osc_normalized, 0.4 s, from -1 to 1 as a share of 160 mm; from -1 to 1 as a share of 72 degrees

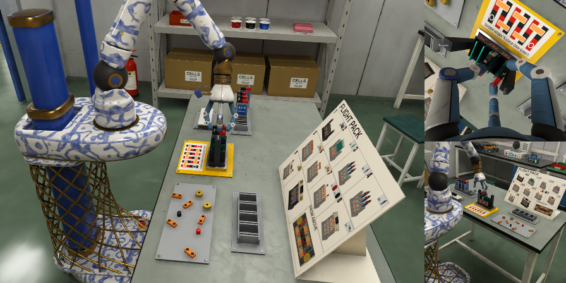R 431 -22 103, 0 -36 -93, 0 93 -36, 44, tips 0 -26 144, 30 13 146, -29 12 146. Base. Camera 439 -1007 658, -3 85 -53, 100 6 4

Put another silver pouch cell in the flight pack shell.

[0.000, 0.000, 0.000, 0.000, 0.000, 0.000, -0.05, 0.000, -0.097, 0.015, 0.113, 0.069, 0.022, -0.117, 0.074, 0.021, 0.000, 0.000, 0.000]
